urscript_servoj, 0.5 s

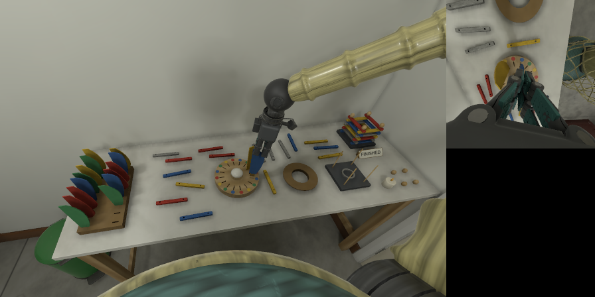R joints 144 49 23 130 -74 -50 -7, 566 -279 196, 4 8 -100, -88 47 0, 2. Torso joints 661. Base. Camera 127 -22 729, 66 -18 -73, -26 -97 0
servoj([2.5174, 0.8598, 0.3963, 2.2635, -1.2928, -0.8779, -0.1232])
rq_move(250)
set_torso([0.661])
set_base([0.000, 0.000, 0.0000])

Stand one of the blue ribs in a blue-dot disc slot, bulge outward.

servoj([2.4976, 0.8517, 0.3879, 2.2639, -1.3142, -0.8550, -0.1106])
rq_move(255)
set_base([0.000, 0.000, -0.0001])
